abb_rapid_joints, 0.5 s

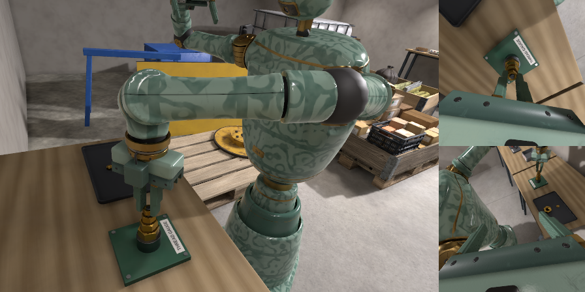R joints 77 71 -8 123 -78 113 -43, 301 -240 389, 13 77 -62, 98 -20 -4, 110. L joints 114 22 -114 59 -100 98 -140, 627 205 115, 1 1 -100, -61 79 0, 18. Torso joints 291. Camera 763 568 476, -53 -69 -50, -83 54 13
T_ROB_R: MoveAbsJ [77.4,70.9,-8.0,122.6,-77.8,112.8,-42.7], vmax, fine, tool0;
T_ROB_R: g_MoveTo 110.0;
T_ROB_L: MoveAbsJ [113.7,22.3,-113.6,59.4,-99.9,98.3,-139.5], vmax, fine, tool0;
T_ROB_L: g_MoveTo 18.2;
Set_torso [291.3];

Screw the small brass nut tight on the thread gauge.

T_ROB_R: MoveAbsJ [77.4,70.9,-8.1,122.6,-77.9,112.8,-42.7], vmax, fine, tool0;
T_ROB_L: MoveAbsJ [113.0,22.3,-112.0,58.9,-101.9,99.5,-93.2], vmax, fine, tool0;
T_ROB_L: g_MoveTo 30.2;
